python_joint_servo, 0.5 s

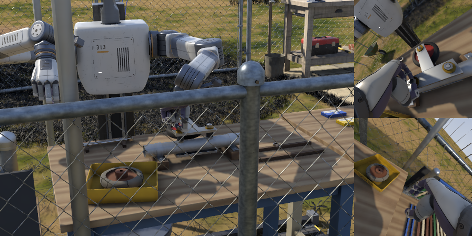R joints 99 47 -80 101 -111 83 -127, 609 -206 223, 0 0 -100, 100 0 0, 45, tips 15 17 124, 24 76 126, 6 77 125, -10 40 66, -21 39 59. L joints 93 19 -98 47 124 -113 -131, 588 171 102, 1 -1 -100, 96 29 0, 4, tips 19 -33 106, 18 -59 107, 6 -45 63, -10 -43 56, -22 -41 51. Torso joints 593. Base. Camera 2090 -86 651, -94 16 -31, 17 98 -2
right.servo_j([1.723, 0.827, -1.401, 1.759, -1.936, 1.441, -2.210])
right.gripper.move(0.045)
right.move_thumb(0.015, 0.017, 0.124)
right.move_index(0.024, 0.076, 0.126)
right.move_middle(0.006, 0.077, 0.125)
right.move_ring(-0.010, 0.040, 0.066)
right.move_little(-0.021, 0.039, 0.059)
left.servo_j([1.630, 0.334, -1.710, 0.813, 2.171, -1.964, -2.294])
left.gripper.move(0.004)
left.move_thumb(0.019, -0.033, 0.106)
left.move_index(0.018, -0.059, 0.107)
left.move_middle(0.006, -0.045, 0.063)
left.move_ring(-0.010, -0.043, 0.056)
left.move_little(-0.022, -0.041, 0.051)
torso.move(0.593)
base.move(0.000, 0.000, 0.000)

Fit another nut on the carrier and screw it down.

right.servo_j([1.722, 0.828, -1.402, 1.763, -1.937, 1.439, -2.208])
right.move_ring(-0.010, 0.040, 0.065)
right.move_little(-0.021, 0.039, 0.058)
left.servo_j([1.759, 0.209, -2.036, 0.830, 2.185, -2.015, -2.842])
left.gripper.move(0.000)
left.move_thumb(0.019, -0.042, 0.102)
left.move_index(0.020, -0.050, 0.103)
left.move_middle(0.006, -0.044, 0.064)
left.move_ring(-0.011, -0.042, 0.056)
left.move_little(-0.021, -0.041, 0.052)
torso.move(0.594)
